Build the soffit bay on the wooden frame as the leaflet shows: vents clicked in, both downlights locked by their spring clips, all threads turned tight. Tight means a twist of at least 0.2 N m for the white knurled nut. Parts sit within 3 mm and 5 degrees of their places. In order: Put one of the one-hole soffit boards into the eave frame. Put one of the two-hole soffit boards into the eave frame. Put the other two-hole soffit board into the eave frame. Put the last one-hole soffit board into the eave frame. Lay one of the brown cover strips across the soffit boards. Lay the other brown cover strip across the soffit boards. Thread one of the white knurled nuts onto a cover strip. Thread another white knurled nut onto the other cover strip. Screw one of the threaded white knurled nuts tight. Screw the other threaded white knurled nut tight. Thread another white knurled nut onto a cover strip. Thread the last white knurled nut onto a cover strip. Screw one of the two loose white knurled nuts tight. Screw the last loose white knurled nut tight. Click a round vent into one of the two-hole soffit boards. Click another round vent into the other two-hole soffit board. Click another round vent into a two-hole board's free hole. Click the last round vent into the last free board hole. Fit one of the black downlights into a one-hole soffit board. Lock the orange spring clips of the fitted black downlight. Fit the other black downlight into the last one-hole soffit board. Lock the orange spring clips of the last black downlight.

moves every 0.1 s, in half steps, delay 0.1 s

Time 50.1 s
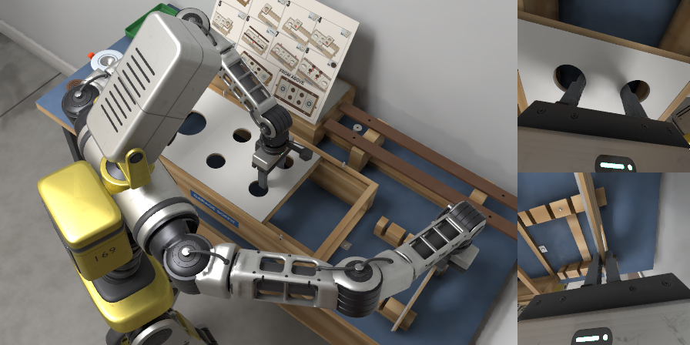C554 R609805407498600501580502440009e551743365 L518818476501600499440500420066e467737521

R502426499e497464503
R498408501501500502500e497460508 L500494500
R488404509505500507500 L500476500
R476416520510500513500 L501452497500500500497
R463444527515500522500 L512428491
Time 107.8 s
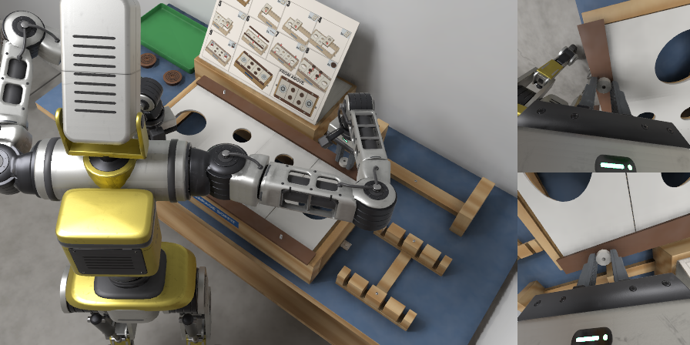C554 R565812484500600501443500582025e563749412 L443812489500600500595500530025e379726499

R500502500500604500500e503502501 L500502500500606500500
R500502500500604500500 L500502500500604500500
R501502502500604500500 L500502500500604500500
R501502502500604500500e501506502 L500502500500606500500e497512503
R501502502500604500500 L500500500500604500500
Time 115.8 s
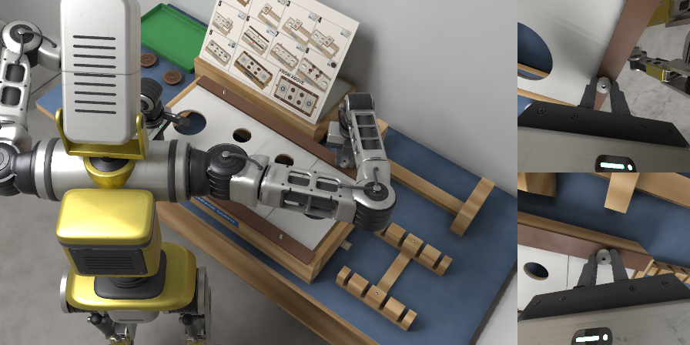C554 R564812484500600500594500465024e563749412 L443812489500600500439501421024e376734501

R503502503500604500500e499502503 L499500498498606501500
R503502501500604500500 L499500498500606500500
R503502501501604497500 L499500498500604500500
R503502501501604497500e498502501 L499500498501604502500
R503502501500606500500 L499500498499604503500
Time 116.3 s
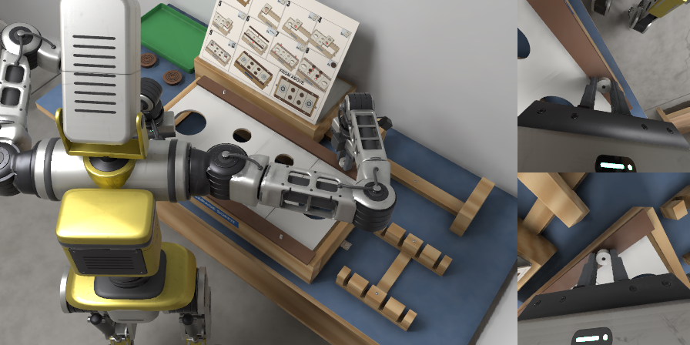C554 R564812484500600500525500403024e563749412 L443812489501600500400501506024e375736501

R503500501500606500500 L499500498499604503500e501504502
R503500501500604500500e498502501 L499500498500606500500
R503500501500604500500 L500500500500606500500
R503500501500604500500 L500500500500604500500
R503500501500600500500e500504500 L500500500500598500500e498500501
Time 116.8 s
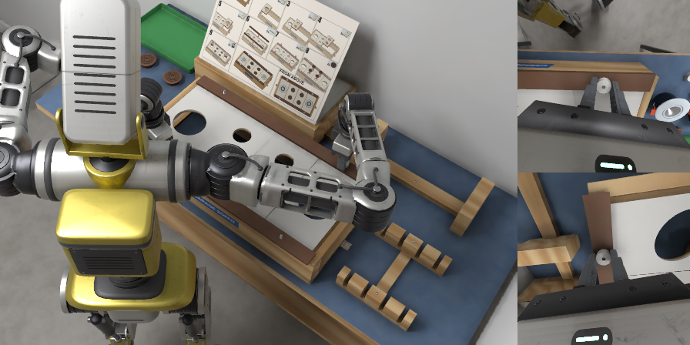C554 R564812484500600500434500425024e563749412 L443812489500600500450500586023e374738502

R503500501500576500500 L500500500500576500500
R503500501500550500500 L500500500500550500500
R503500501500524500500 L500500500500524500500
R503500501500508500500
hold
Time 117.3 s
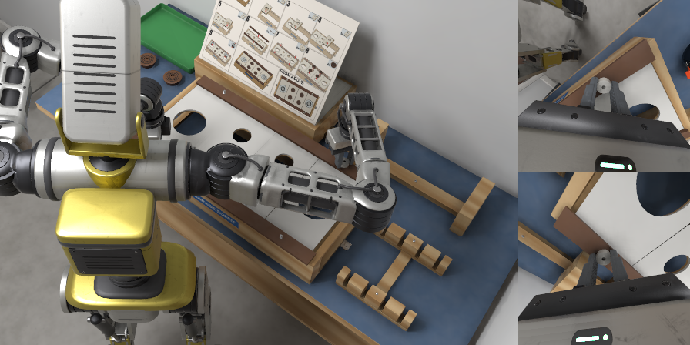C554 R564812484500600500406500467024e563750412 L443812489500600500498500600023e374738502

hold
R503500501500484500512 L500498500500484500513
R502498499500464500500 L500498500500466500500
R500498500500434500500 L502498499500436500500
R500498500500410500500e498502501 L500500500500410500500
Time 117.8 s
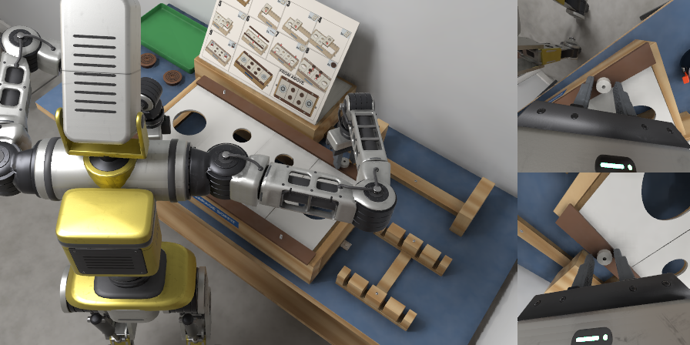C554 R565812484500600500413500451036e564749412 L443812489500600500480500598036e374738502

R500500500500398500500 L500500500500398500500
R500500500500396500500 L500500500500396500500e504490499
R500500500500396500500 L500500500500396500500
R500500500500396500500e497504499 L500500500500396500500
R500500500500396500500 L500500500500396500500
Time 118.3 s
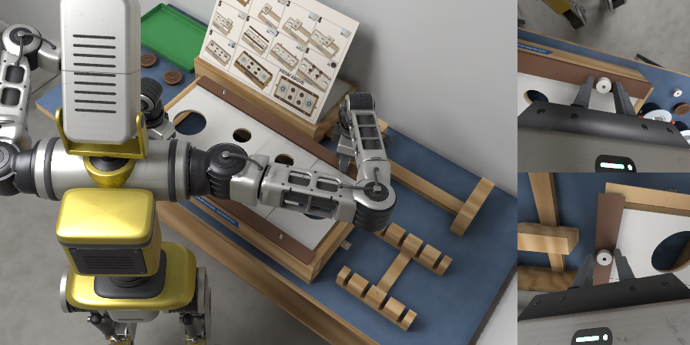C554 R565812484500600500489500401036e564749412 L443812489500600500409500541036e375736501

R500500500500396500500 L500500500500398500500
R500500500500396500500 L500500500500398500500e504490499
R498500501500396500500e497504499 L500500500500396500500
R500500500500396500500 L500500500500396500500
R500500500500396500500 L500500500500396500500
